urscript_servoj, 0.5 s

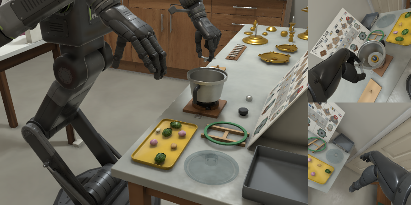R joints 51 76 -25 117 -107 87 -148, 424 -379 320, 0 0 -100, 100 0 0, 96, tips 15 -12 123, 21 106 124, 4 106 125, -13 107 122, -28 104 102. L joints 99 53 -110 126 54 -53 59, 417 139 175, 0 0 -100, -88 47 0, 23, tips 14 -21 124, 15 -72 125, 6 -45 63, -10 -42 56, -22 -42 51. Torso joints 338. Base. Camera 766 -984 584, -40 80 -46, 90 44 -3
servoj([0.8884, 1.3251, -0.4354, 2.0471, -1.8746, 1.5102, -2.5771]) # right
rq_move(0) # right
set_thumb([0.015, -0.012, 0.123]) # right
set_index([0.021, 0.106, 0.124]) # right
set_middle([0.004, 0.106, 0.125]) # right
set_ring([-0.013, 0.107, 0.122]) # right
set_little([-0.028, 0.104, 0.102]) # right
servoj([1.7318, 0.9333, -1.9193, 2.2024, 0.9474, -0.9197, 1.0214]) # left
rq_move(194) # left
set_thumb([0.014, -0.021, 0.124]) # left
set_index([0.015, -0.072, 0.125]) # left
set_middle([0.006, -0.045, 0.063]) # left
set_ring([-0.010, -0.042, 0.056]) # left
set_little([-0.022, -0.042, 0.051]) # left
set_torso([0.338])
set_base([0.000, 0.000, 0.0000])

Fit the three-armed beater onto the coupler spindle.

servoj([0.8929, 1.3227, -0.4345, 2.0478, -1.8737, 1.5153, -2.5760]) # right
servoj([1.5989, 0.6944, -1.9313, 2.0517, 0.7782, -0.9167, 1.1986]) # left
rq_move(235) # left
set_thumb([0.015, -0.035, 0.122]) # left
set_index([0.017, -0.058, 0.122]) # left
set_little([-0.021, -0.041, 0.051]) # left
set_torso([0.337])
set_base([0.000, 0.000, -0.0001])
